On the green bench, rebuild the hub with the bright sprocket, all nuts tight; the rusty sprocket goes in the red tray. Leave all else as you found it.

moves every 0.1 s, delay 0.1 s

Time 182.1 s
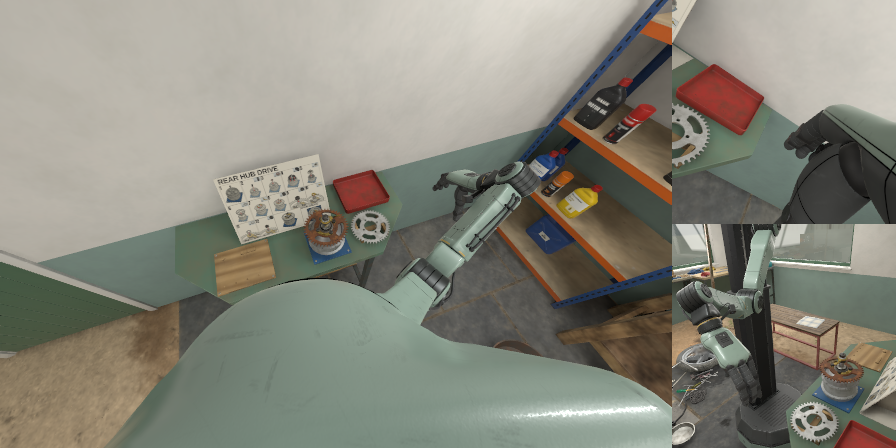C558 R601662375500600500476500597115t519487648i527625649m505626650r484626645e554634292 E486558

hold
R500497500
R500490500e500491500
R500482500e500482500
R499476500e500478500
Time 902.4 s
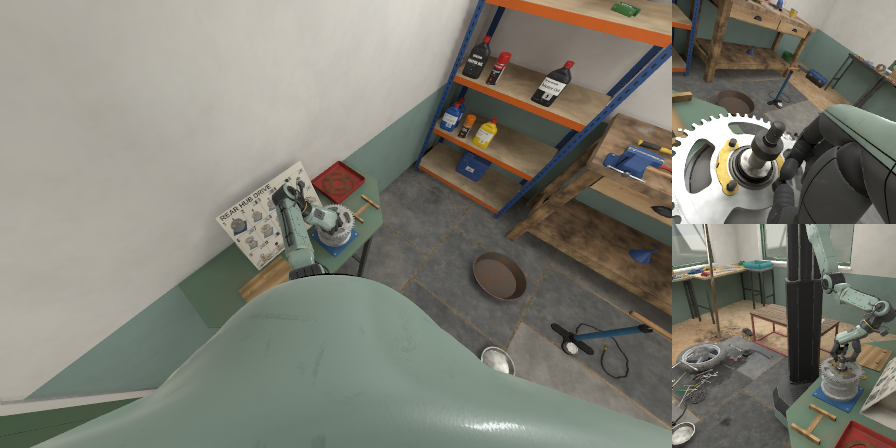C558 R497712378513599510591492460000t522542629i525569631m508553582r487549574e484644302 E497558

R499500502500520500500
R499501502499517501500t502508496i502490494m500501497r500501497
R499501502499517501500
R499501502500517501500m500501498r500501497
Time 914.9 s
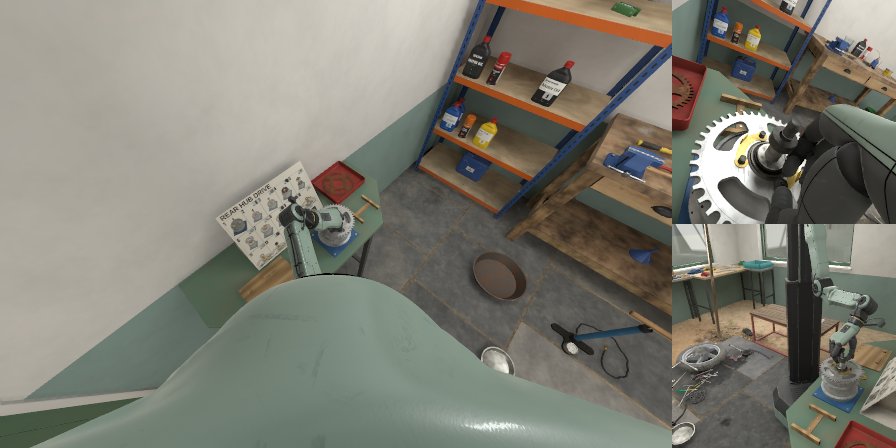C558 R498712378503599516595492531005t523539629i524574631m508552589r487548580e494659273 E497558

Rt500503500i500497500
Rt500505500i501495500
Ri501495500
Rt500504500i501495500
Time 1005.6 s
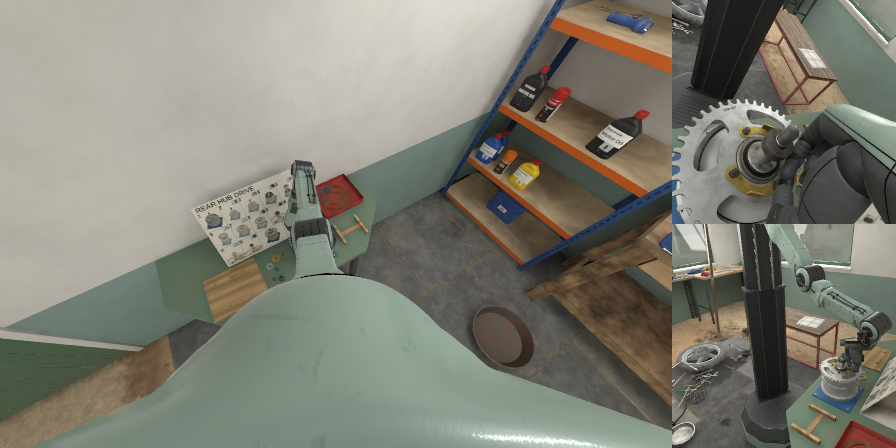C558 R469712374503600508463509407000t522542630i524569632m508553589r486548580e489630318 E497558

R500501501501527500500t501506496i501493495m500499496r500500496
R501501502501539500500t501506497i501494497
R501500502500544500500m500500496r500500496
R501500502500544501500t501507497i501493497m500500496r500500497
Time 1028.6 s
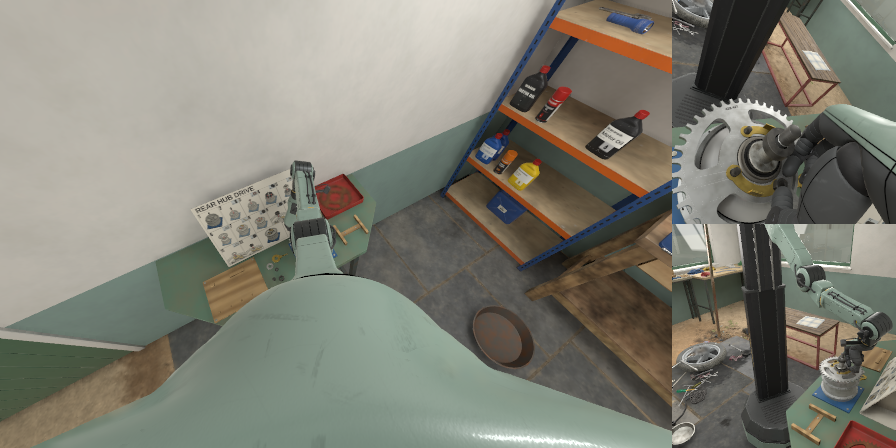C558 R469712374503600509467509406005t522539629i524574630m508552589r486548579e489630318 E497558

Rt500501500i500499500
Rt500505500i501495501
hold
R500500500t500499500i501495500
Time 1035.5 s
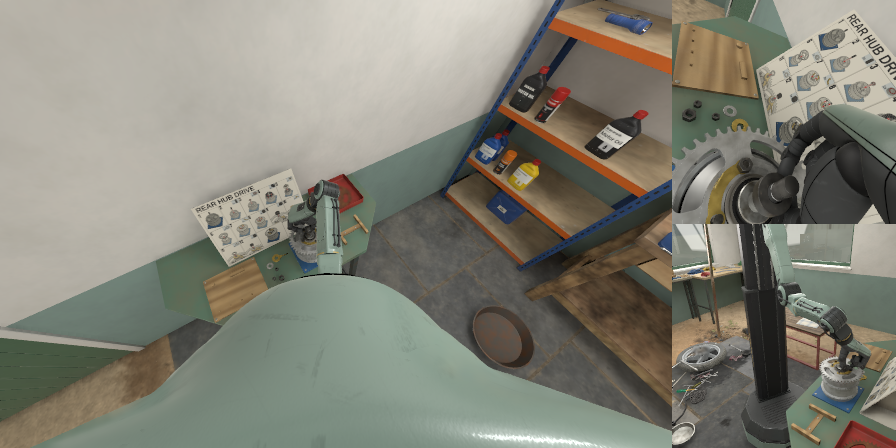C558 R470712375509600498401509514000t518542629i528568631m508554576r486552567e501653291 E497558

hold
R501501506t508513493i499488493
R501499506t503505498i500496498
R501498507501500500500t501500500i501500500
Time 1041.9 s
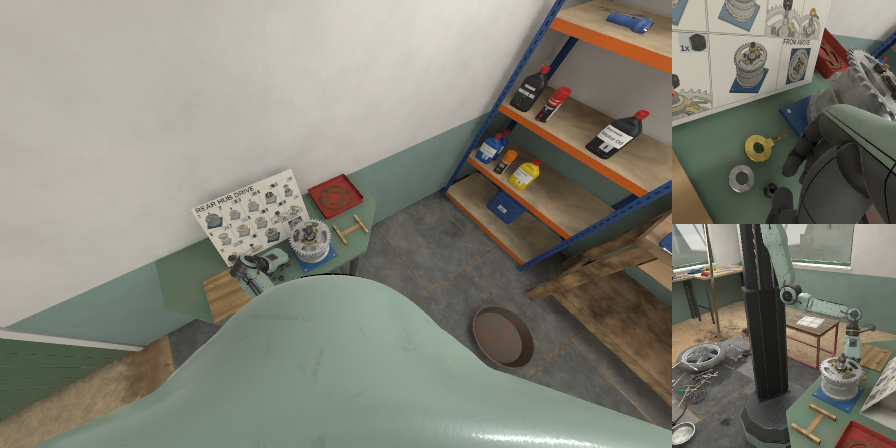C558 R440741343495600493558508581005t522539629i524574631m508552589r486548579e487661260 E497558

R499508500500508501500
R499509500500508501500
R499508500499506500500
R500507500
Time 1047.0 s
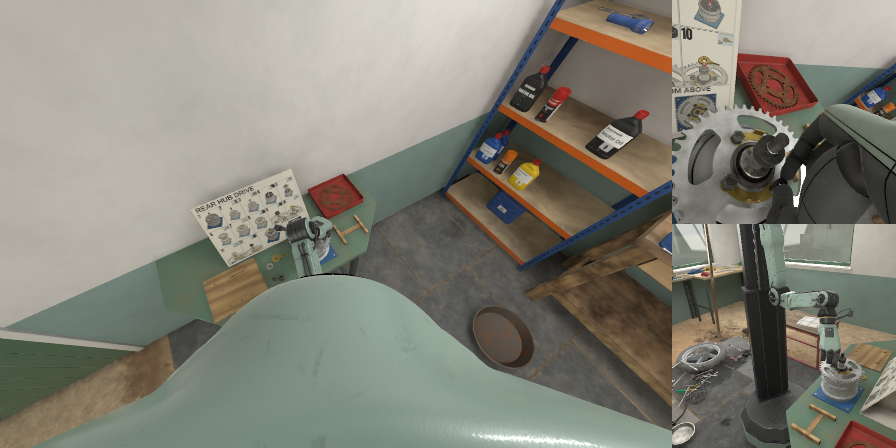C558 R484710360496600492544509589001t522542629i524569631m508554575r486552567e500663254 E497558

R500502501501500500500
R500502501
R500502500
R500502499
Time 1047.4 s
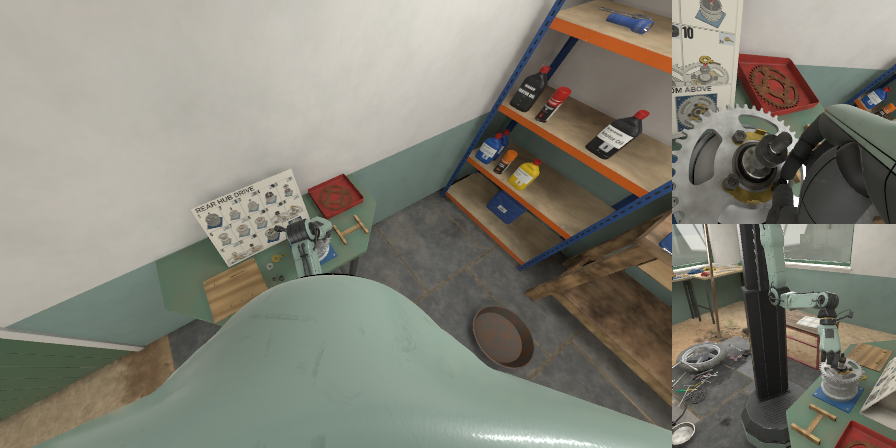C558 R484711361496600492544509590001t522542629i524569631m508554575r486552567e500663254 E497558

R500502499500501500500
R500502499500508500500
R500501500500516500500
R500500499499524500500
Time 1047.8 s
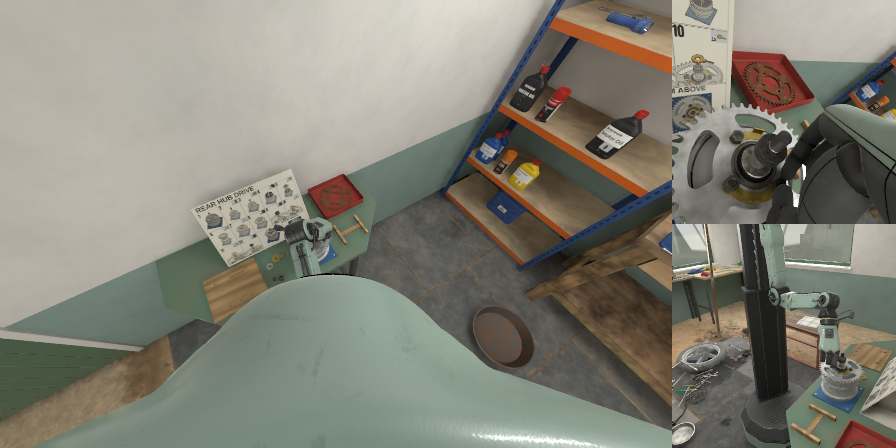C558 R484711360495600493554508584001t522541629i524569631m508554575r486552567e499663255 E497558

R499501499499530500500
R499501499500532499500
R499500499500531499500
R499500500499519500500
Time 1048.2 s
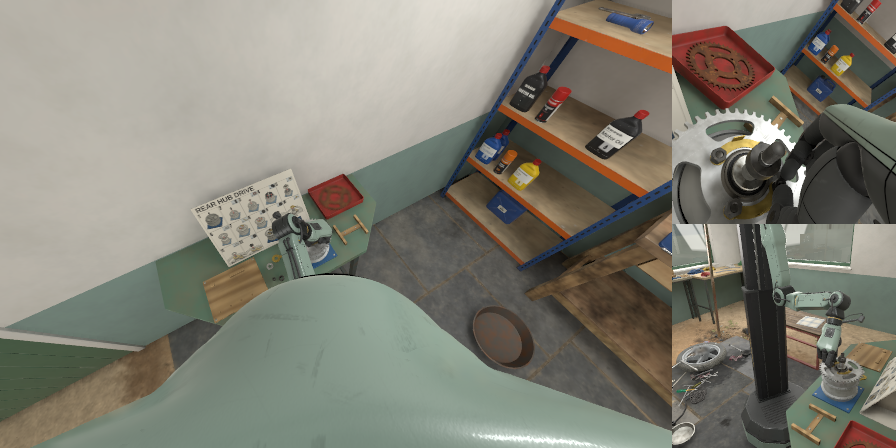C558 R484711360493600496586508550001t522542629i524569631m508554575r486552567e495662264 E497558

R500500501499506500500
hold
R500500501500500500500
hold
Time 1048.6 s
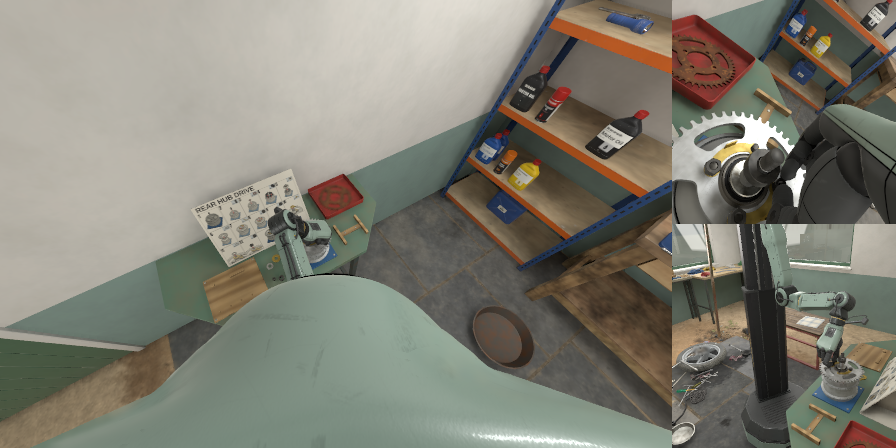C558 R484711360493600496589508545001t522541629i524569631m508554575r486552567e494661265 E497558

R500500501500501500500
R500501500500507500500
R500501500500515500500
R500501500500525500500
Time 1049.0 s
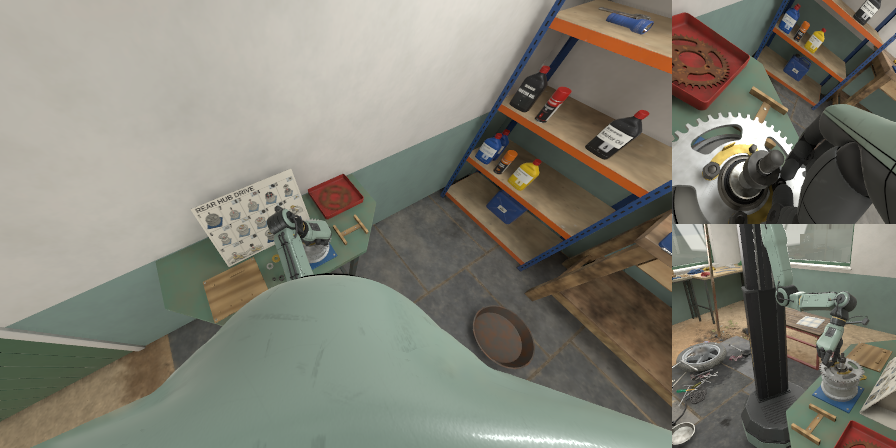C558 R484711360492600497593508535001t522541629i524569631m508554575r486552567e493661268 E497558

R500501500499532500500
R500501501499523500500
R500501501499509500500
hold
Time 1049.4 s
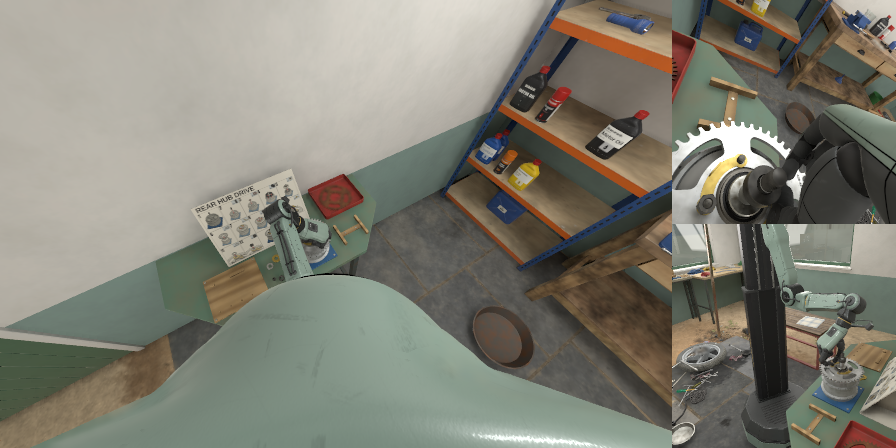C558 R484711360492600500600508503001t522541629i524569631m508554575r486552567e490658275 E497558

hold
R501499500t500504498i500497498
R501498500500497500500t500501500i500499500
R501497501500482500500t500499500i500501500
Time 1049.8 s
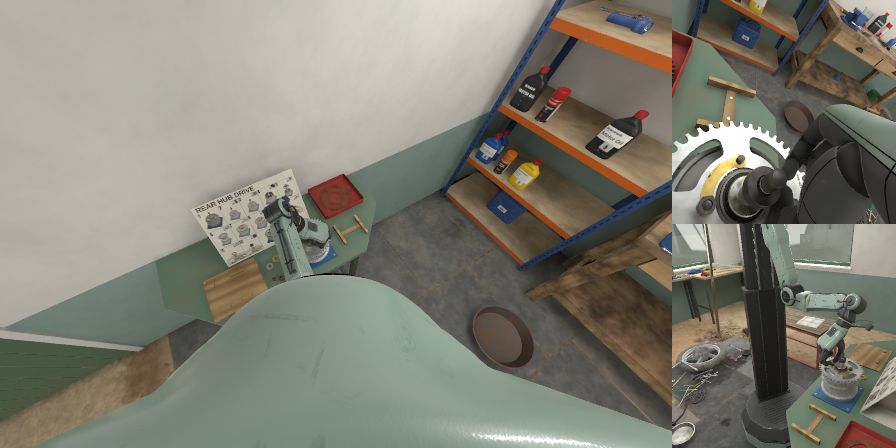C558 R484711359492600499600508505001t522541630i524568631m508554575r486552567e491658274 E497558

R501497501500466500500
R501498500500460500500t500499500i500502500
R501500501501460501500t500497500i499504500m500499505r500498504
R501501502501461501500t500498499m500498509r500497508
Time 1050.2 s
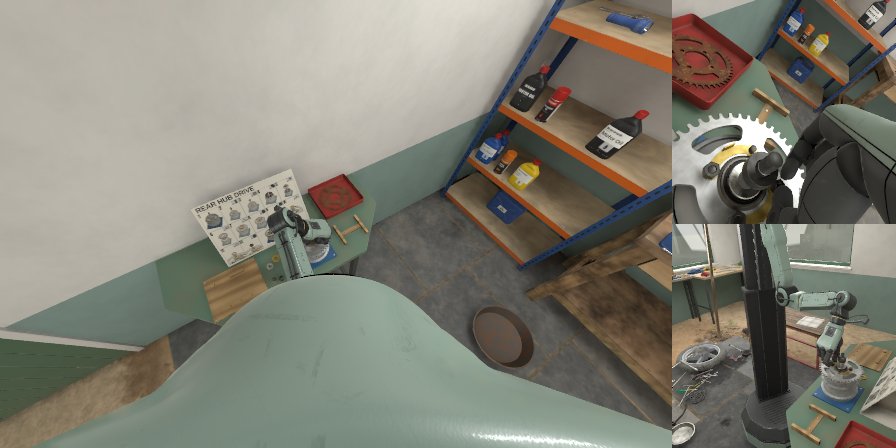C558 R484710360493600494582509557004t522540630i524571631m508554576r486552568e496662263 E497558

R500502502501463500500t500499499m500499510r500497508
R500503501501466500500i500501500m500500507r500499507
R500503500501469500500m500500503r500499505
R500501500501480500500m499500503
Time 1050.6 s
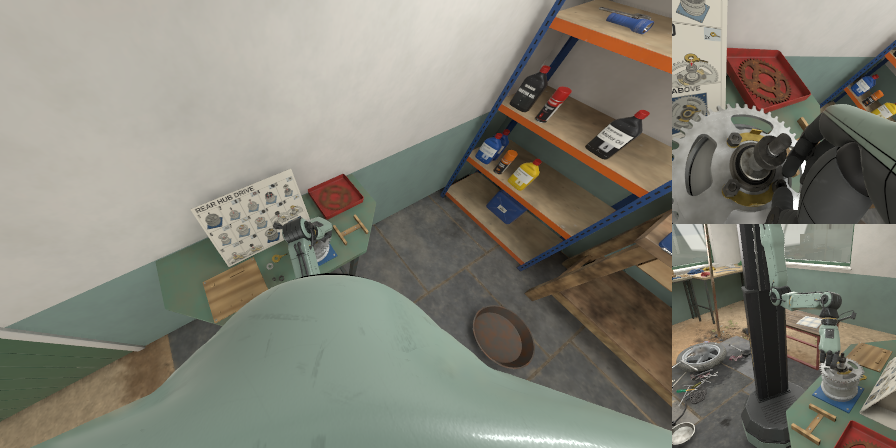C558 R484711361497600492542509590005t522539629i524573631m508552587r486549578e500663254 E497558

R500500500500492501500
Rm500500502
hold
Rt500501500i500498500
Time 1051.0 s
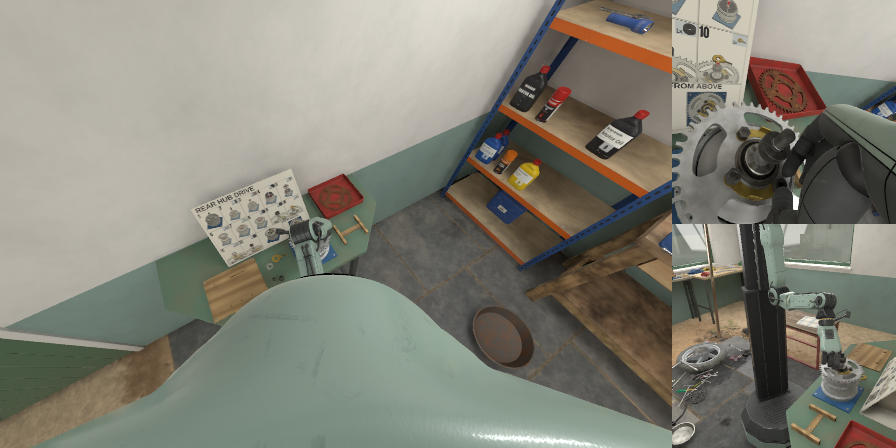C558 R484711361497600492535509593005t522539629i524574631m508552589r486548579e501663253 E497558

R501500500500501500500t500505500i500495500
R501500500500502500500
Rt500504500i501495500
R500500501500502500500t501498500i501495500
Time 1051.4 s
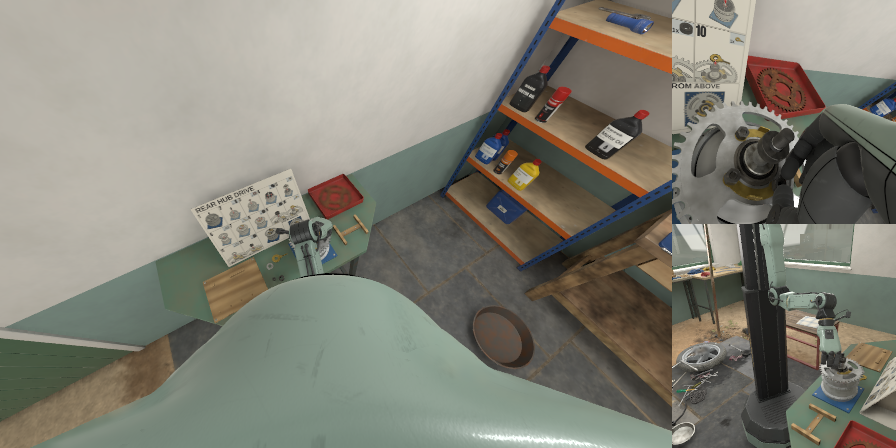C558 R484711361497600492537509592000t522542629i524569631m508552589r486548579e500664253 E497558

R500500500500507500500t500500499i500498499
R500501500500513500500t501505497i501496497m500500498r500501499
R499501499500522500500t501508496i501493495m500500496r500500496
R499500498500531500500t501510496
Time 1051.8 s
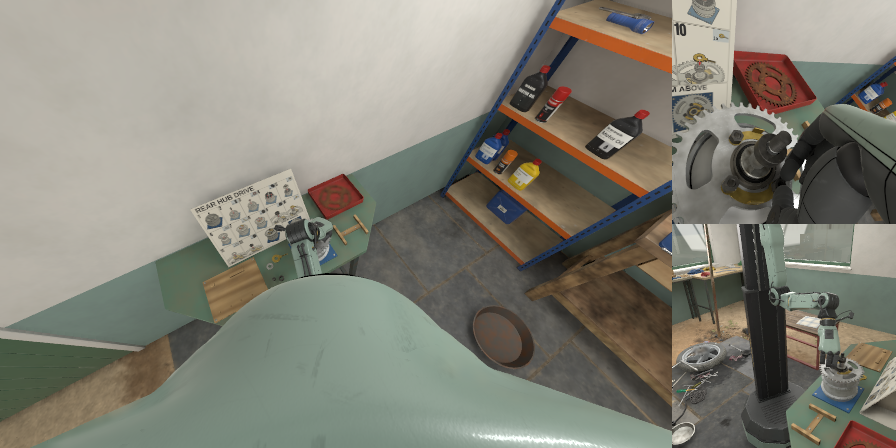C558 R484711360495600493555509583000t522541629i525568631m508552587r486549578e499663256 E497558

R499500498500536499500i502491496m500500496r500500496
R499500499500539499500m500500496r500500497
R499500499500541500500m500500496r500500497
R499500499499542500500i501491495m500500496r500501497
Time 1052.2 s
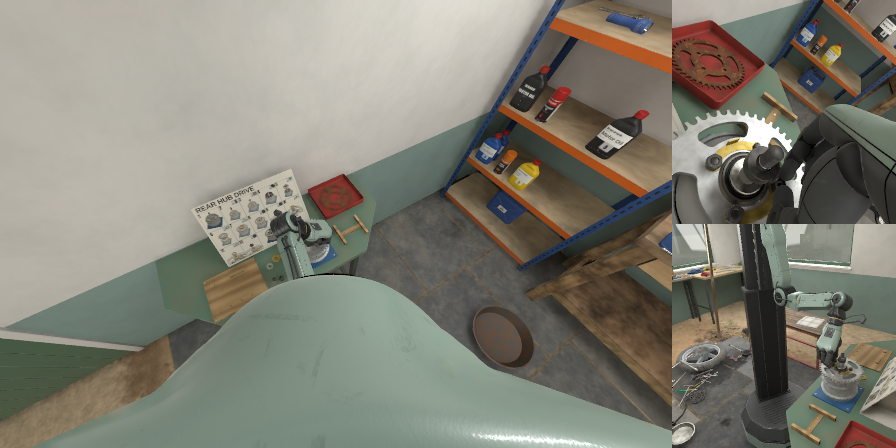C558 R484711360492600498592508538000t522541629i525568631m508552582r486548573e494661266 E497558

R498500500499538500500
R499500500499522500500m500500496r500501497
R500500501499507500500
Rt502510495m500501497r500501497
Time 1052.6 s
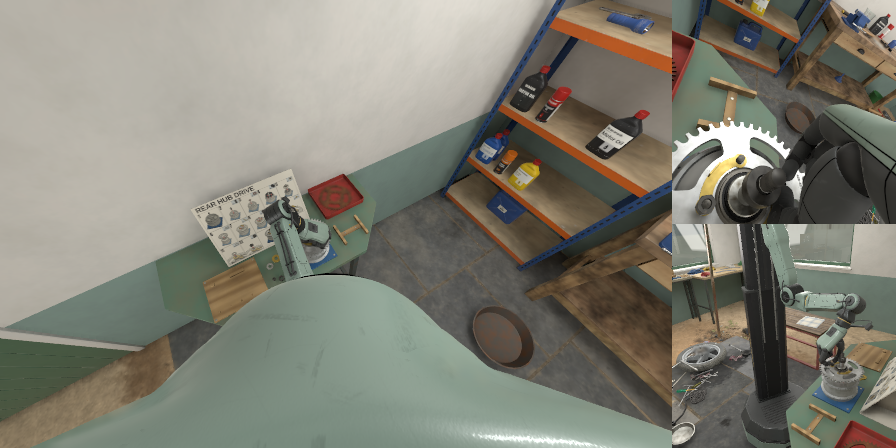C558 R484711359492600500600508503000t521541629i524568631m508552577r486550570e490658274 E497558

hold
Rt501507497i501494497r500501499
R500499501t500502499i500498499m500500501r500500501
R500497501500496500500t500499500i500501500m500499501r500499501
R501497501500481500500r500499501
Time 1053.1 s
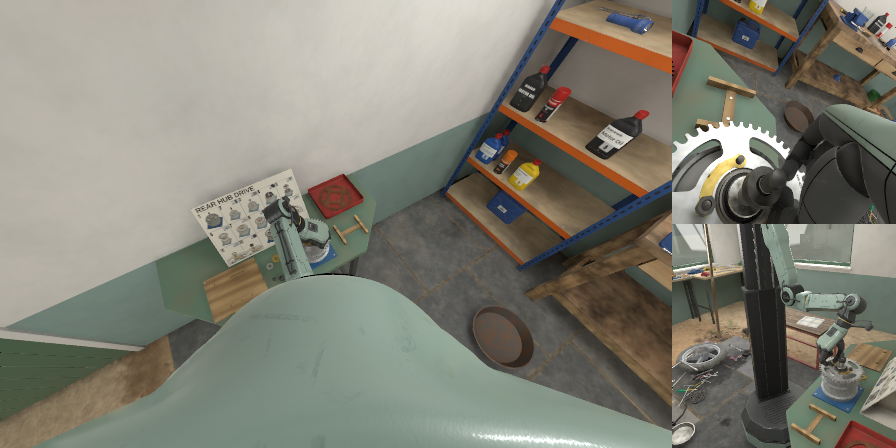C558 R484711360492600500600508504001t521541629i524568631m508553576r486550568e490658274 E497558

R501498501500466500500t500498500i500502500
R502499500500460500500t500497500i499505500m500499504r500499503
R501499501500460500500m500500507r500499507
R500501501500461501500t501500500m500500507r500499507
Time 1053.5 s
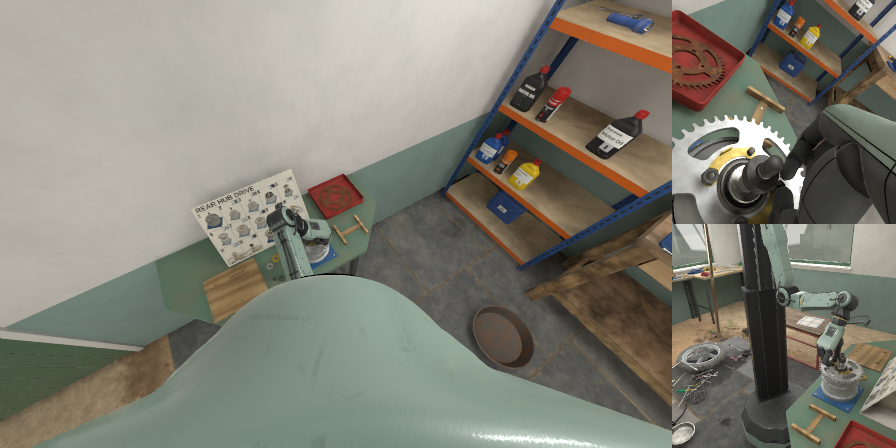C558 R484710360493600495586509551004t521538629i524572631m508552579r486549571e496662263 E497558

R500502502501463501500m500501507r500500506
R501503501501465500500m500500506r500500504
R500503500501467500500i500500499m500500503r500500503
R500502500501477501500m500500502
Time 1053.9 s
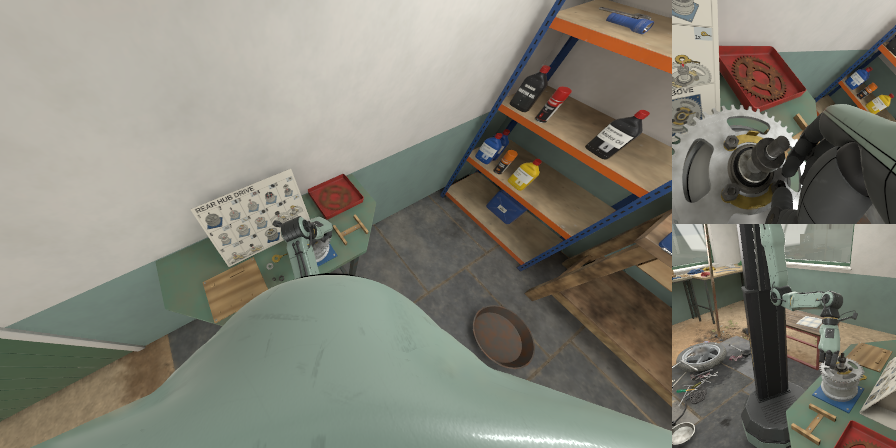C558 R484711361497600492546509588005t522539629i524573631m508552588r486548578e500663254 E497558

hold
R500501500500498500500
hold
R500500500t500501499
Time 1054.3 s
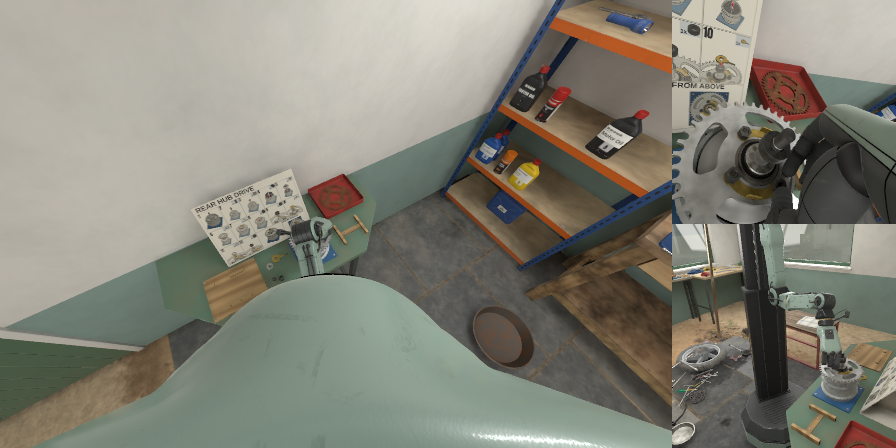C558 R484711361497600491532509594005t522539629i524573630m508552589r486548579e501664253 E497558

R500500500501501500500t500504499i500496500
Rt500505499i501495500
R500500499500502500500t500499500
Ri501495500
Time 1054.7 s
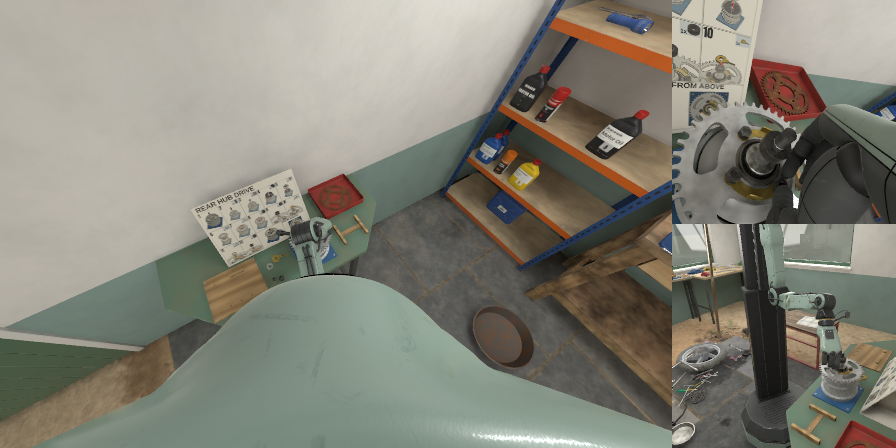C558 R484711361497600492533508594001t522541629i524570630m508552589r486548580e501664253 E497558

R500500501500506500500t500499500i500499500
R501500500500512500500t500504498i500497498m500500499r500500499
R500500498499520500500m500500497r500500497
R499500498500528500500t501506498i501496498m500500496r500500496
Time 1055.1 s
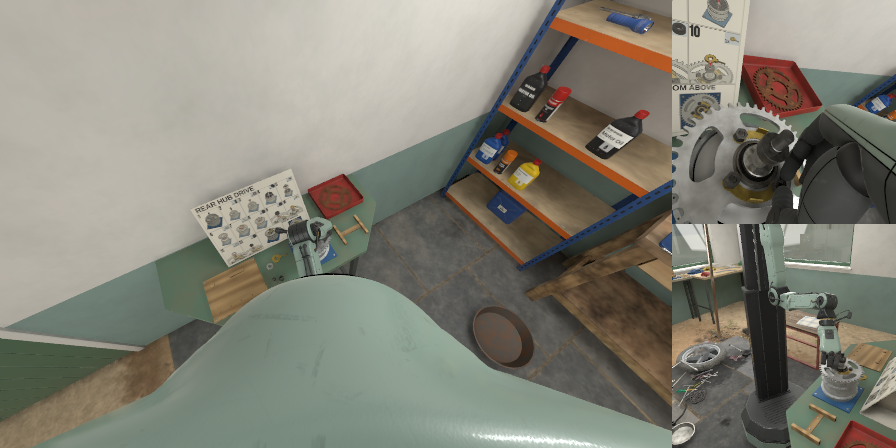C558 R484711361496600493546508588001t522540628i525568630m508552589r486548579e500663255 E497558

R499500499500533500500m500500496
R499500499500537500500t501506498i501495498m500500496r500500497
R499500499499539500500i501494497m500500496r500500497
R499500499499540500500t501507497i501493497m500500496r500501497
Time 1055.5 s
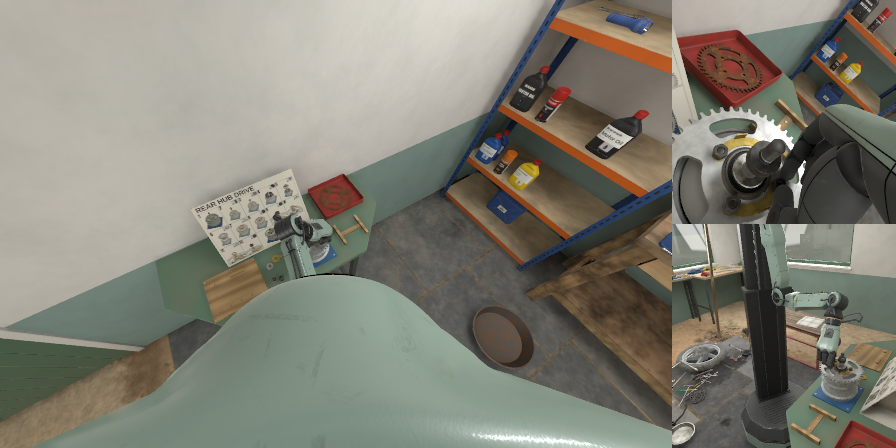C558 R484711360492600496584509553000t522541629i525568631m508552583r486548574e495662264 E497558

R498501500499542500500t501508497m500500497r500501497
R499500500499533499500t501509496i501492496m500501497r500501497
R499500501499515499500
R500500501t502510495i502491495m500501497r500501498
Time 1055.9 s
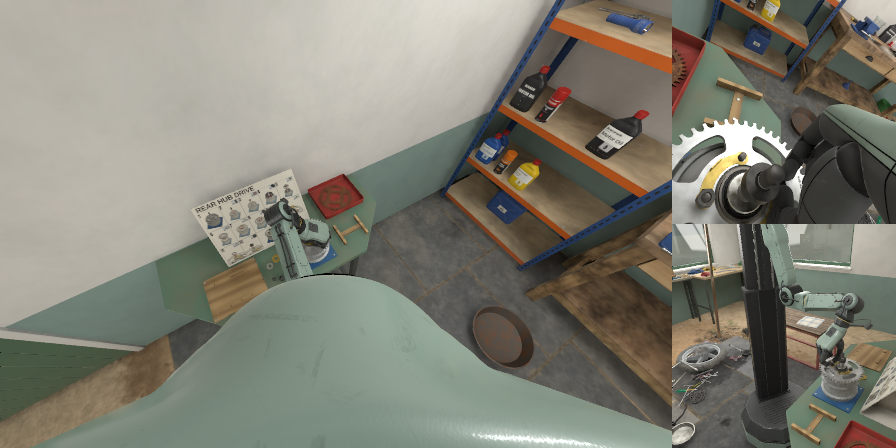C558 R484711359492600500600508504000t522541629i524568631m508553579r486550571e490658275 E497558

hold
Rr500501498
Rt501505498i501495498r500500499
R500498501500500501500t499500500i499500500m500500501r500499501
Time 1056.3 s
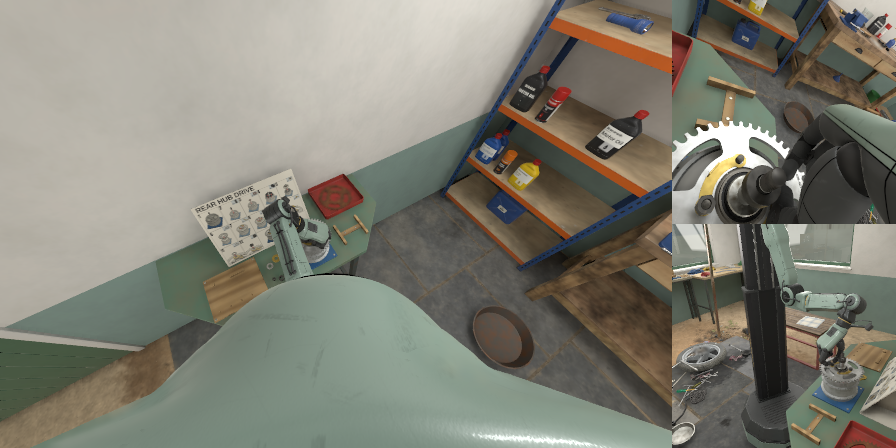C558 R484711360492600500600508504001t522541629i525568631m508554577r486551568e490658275 E497558

R501497502500491501500t500499500i500501500
R501497502500473500500i500501500
R501498501500462500500t500498500i499503500m500499502r500500502
R501500500500460500500t500497500i499505500m500499506r500499505
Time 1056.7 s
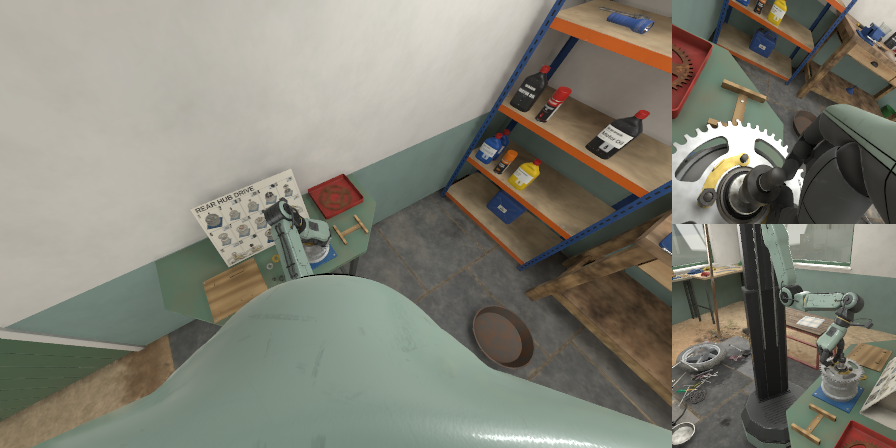C558 R484710360492600497595509529002t522540629i525569631m508554578r486550570e493661267 E497558

R501500500501461500500t500499500m500500507r500499507
R501501501501462500500m499500507r500499507
R500503502500464500500m499500506
R500503502500466501500m500499504
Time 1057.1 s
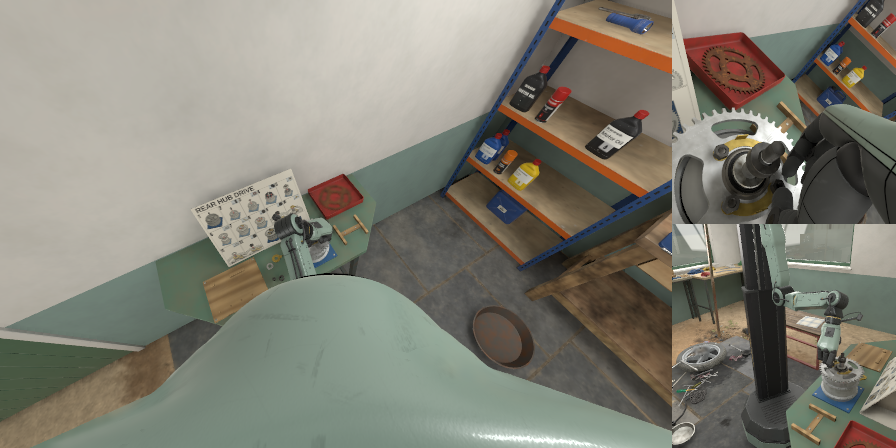C558 R484710360495600493563509577005t522539629i524574631m508553586r486548578e499663257 E497558

R500502501501470501500m500500502r500500501
R500501500501482500500m500500501r500500501
hold
hold
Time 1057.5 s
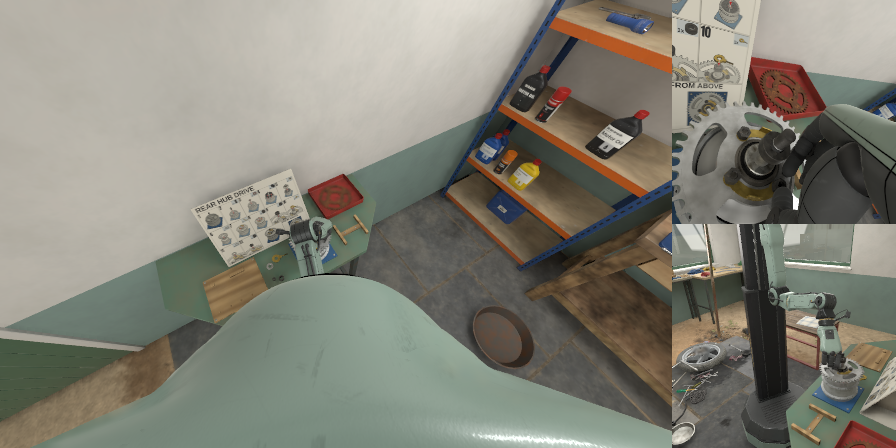C558 R484711361498600492532509594005t522539629i524574631m508552589r486548579e500664253 E497558

Ri500499500
Rt500504500i500495500
R501500499500501500500t501505500i501494500
R501500499500502500500t500505500i501494500
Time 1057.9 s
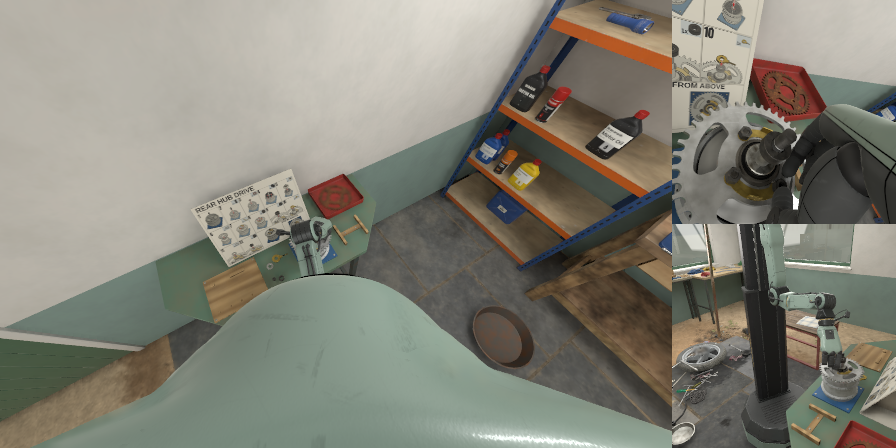C558 R484711361498600492533509594002t522540629i524571631m508552589r486548580e501664253 E497558

R500500500500503500500t500499499i501494499
R500500501500508500500t500501498i500498498
R500501500500514500500t501505497i501495497m500500498r500500498
R499500499500522500500t501509496i501493496m500500496r500500496
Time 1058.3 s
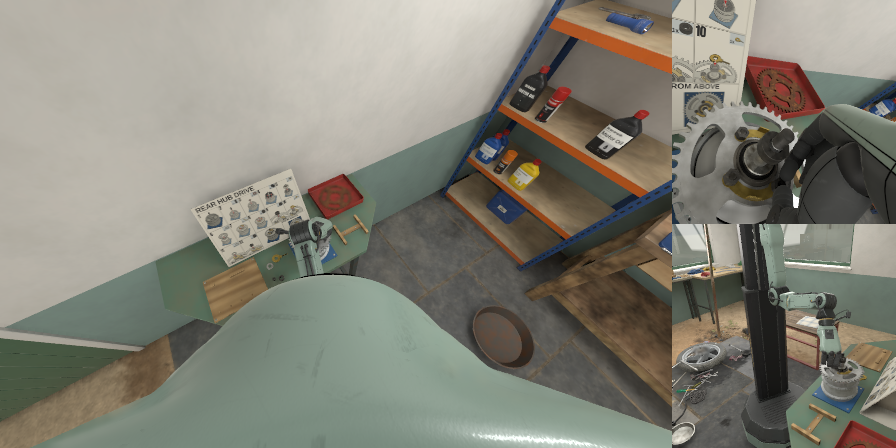C558 R484711361497600492542509591000t522540629i525567631m508552589r486548579e500663254 E497558

R499500498500530500500t502510496i502492496
R499500498500535500500t502511495i502491495m500500496r500500496
R499500499500538500500m500500496r500500497
R499501499499539500500m500500496r500500497
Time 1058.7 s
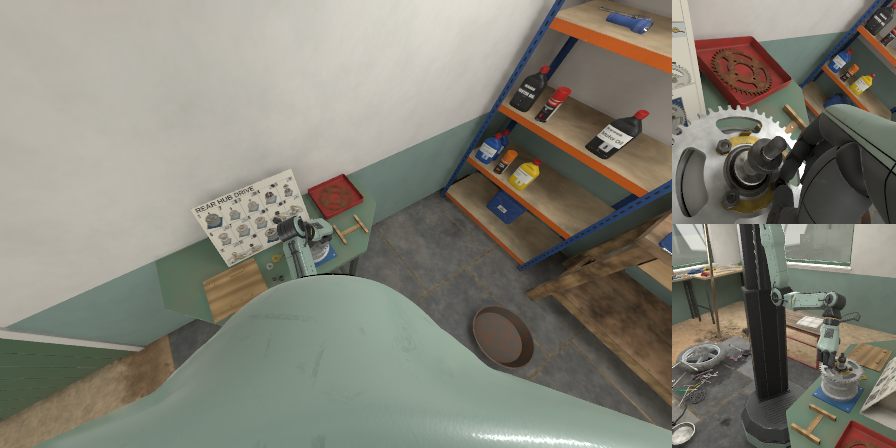C558 R484711360493600495578508562000t522541629i525568631m508552584r486548574e496662262 E497558

R498501499499541500500m500500496r500501497
R498500500499541500500
R499500501499528500500m500500496r500501497
hold
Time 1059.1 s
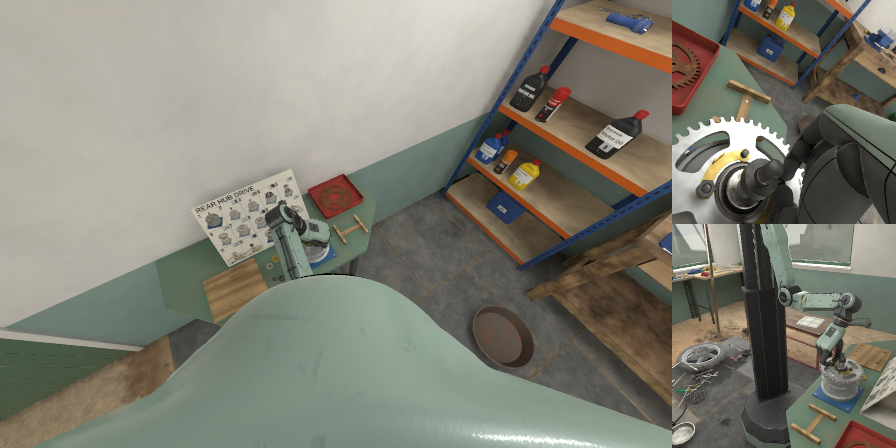C558 R484711359491600500599509508000t522541629i525568631m508552579r486549571e491659274 E497558

Rm500501498r500501497
R500500501500500500500
hold
Rt502509496i501492496m500501499r500501499
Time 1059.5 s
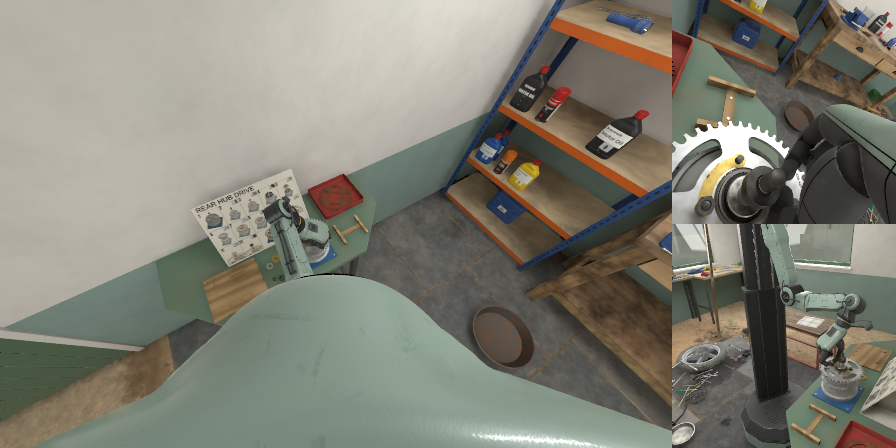C558 R484711360492600500600508503000t522541629i525568631m508553576r486550568e490658275 E497558

R500499501t501504498i500497498r500501500
R500498502500499500500t500499500i500501500m500499500r500500501
R501497502500486500500m500499501r500499501
R501497502500468500500t500499500
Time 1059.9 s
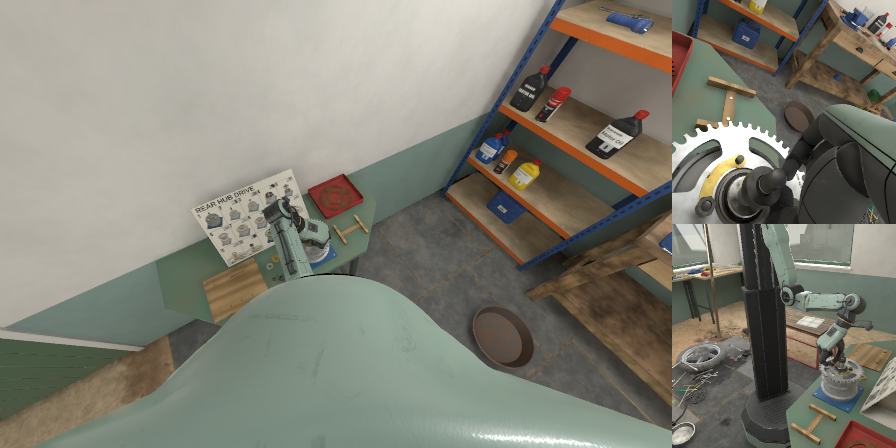C558 R484711360492600500599508507001t522541629i525568631m508553576r486551568e491659273 E497558

R502499500500461500500t500497500i499504500m500500503r500499503
R501499500500460500500i499505500m500500507r500499506
R501500501500460500500t500499500m500500507r500498507
R501502501500463500500m500500507r500499507
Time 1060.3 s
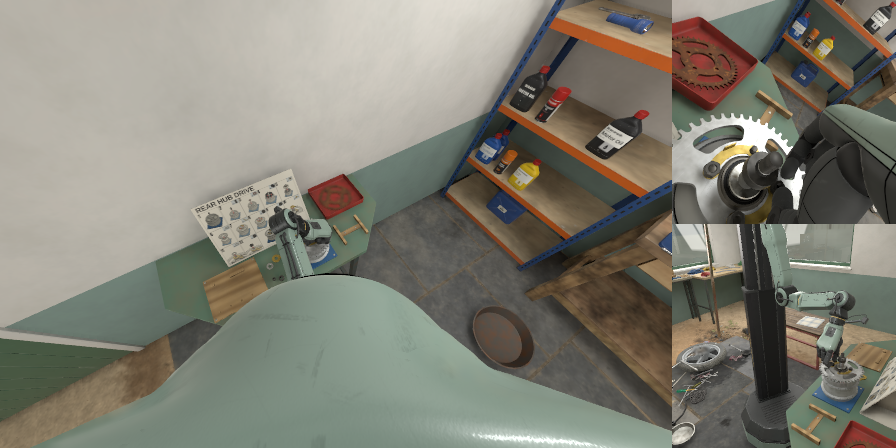C558 R484710361493600494579509560005t522538629i524573631m508553581r486549573e497662261 E497558

R500503501501466501500m500500506r500500505
R500503501501466501500m500500503r500500503
R500502501501473500500m500500503r500500502
R500501500501487500500
